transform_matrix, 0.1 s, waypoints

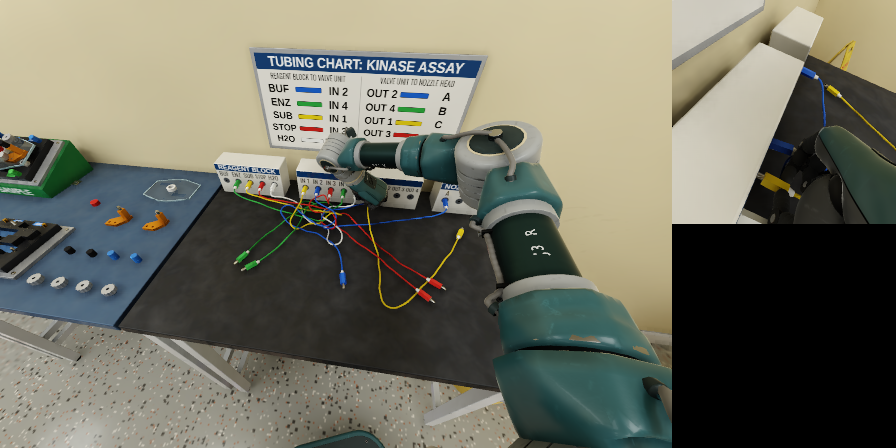R 657 -224 41, 30 -2 -95, -38 -92 -10, 1, tips 18 35 107, 18 57 109, 6 46 63, -11 43 56, -22 42 50. Base. Head -12 46. Camera 131 -17 528, 68 -14 -72, -20 -98 0
matrix: 0.877 -0.375 0.301 0.657 -0.387 -0.922 -0.022 -0.224 0.286 -0.097 -0.953 0.041; gripper: 0.001; thumb: 0.018 0.035 0.107; index: 0.018 0.057 0.109; middle: 0.006 0.046 0.063; ring: -0.011 0.043 0.056; little: -0.022 0.042 0.050
base: 0.000 0.000 0.000
head: -0.202 0.804

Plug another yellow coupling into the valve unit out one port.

matrix: 0.858 -0.423 0.293 0.669 -0.434 -0.901 -0.030 -0.231 0.276 -0.101 -0.956 0.043; gripper: 0.000; thumb: 0.021 0.057 0.092; index: 0.024 0.037 0.094; ring: -0.011 0.043 0.055
head: -0.208 0.804
